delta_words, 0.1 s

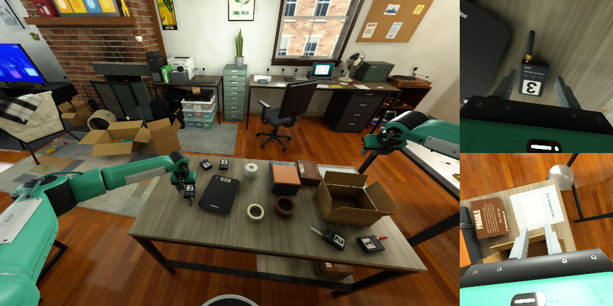R 596 423 505, 25 87 43, 96 -17 -22, 28. L -220 656 479, 0 100 1, -100 0 -5, 67. Base. Head 0 40. Camera 709, 0 65 76, 100 0 0

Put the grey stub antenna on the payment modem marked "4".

R right 0 L left 22 up 26 near 7 tipaway 1 ccw 2 tipleft 1 B500500500 E501500
